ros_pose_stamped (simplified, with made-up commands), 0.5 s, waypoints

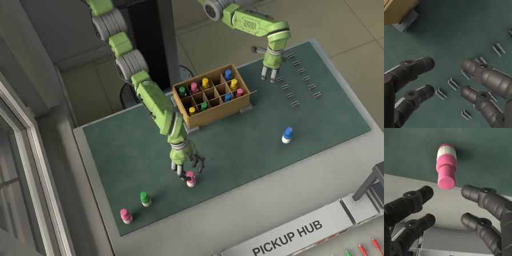R 736 -107 146, 33 9 -94, -26 97 0, 30, tips 19 -23 147, 18 23 147, -18 23 147, -18 -24 147. L 485 346 154, 0 0 -100, -71 71 0, 30, tips 18 23 147, 18 -23 147, -18 -24 147, -18 24 147. Base. Camera 1333 -285 1647, -45 15 -88, 39 92 -4
right_pose: {position: {x: 0.7362, y: -0.1072, z: 0.1460}, orientation: {x: -0.127, y: 0.977, z: 0.021, w: 0.171}}
right_gripper: {position: 0.0300}
right_thumb: {thumb_x: 0.0187, thumb_y: -0.0232, thumb_z: 0.1465}
right_index: {index_x: 0.0184, index_y: 0.0228, index_z: 0.1468}
right_middle: {middle_x: -0.0184, middle_y: 0.0231, middle_z: 0.1466}
right_ring: {ring_x: -0.0184, ring_y: -0.0237, ring_z: 0.1467}
left_pose: {position: {x: 0.4845, y: 0.3460, z: 0.1544}, orientation: {x: -0.383, y: 0.924, z: 0.000, w: 0.002}}
left_gripper: {position: 0.0302}
left_thumb: {thumb_x: 0.0182, thumb_y: 0.0232, thumb_z: 0.1467}
left_index: {index_x: 0.0184, index_y: -0.0229, index_z: 0.1467}
left_middle: {middle_x: -0.0184, middle_y: -0.0240, middle_z: 0.1467}
left_ring: {ring_x: -0.0184, ring_y: 0.0238, ring_z: 0.1470}
base: {forward: 0.0000, left: 0.0000, turn_left: 0.000}

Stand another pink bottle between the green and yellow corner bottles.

right_pose: {position: {x: 0.7458, y: -0.1056, z: 0.1064}, orientation: {x: -0.127, y: 0.977, z: 0.023, w: 0.172}}
right_gripper: {position: 0.0310}
right_index: {index_x: 0.0184, index_y: 0.0232, index_z: 0.1468}
right_middle: {middle_x: -0.0184, middle_y: 0.0232, middle_z: 0.1466}
right_ring: {ring_x: -0.0184, ring_y: -0.0229, ring_z: 0.1466}
left_pose: {position: {x: 0.4839, y: 0.3461, z: 0.1535}, orientation: {x: -0.383, y: 0.924, z: 0.001, w: 0.002}}
left_gripper: {position: 0.0305}
left_thumb: {thumb_x: 0.0182, thumb_y: 0.0240, thumb_z: 0.1467}
left_index: {index_x: 0.0184, index_y: -0.0237, index_z: 0.1468}
left_middle: {middle_x: -0.0184, middle_y: -0.0241, middle_z: 0.1467}
left_ring: {ring_x: -0.0184, ring_y: 0.0234, ring_z: 0.1468}
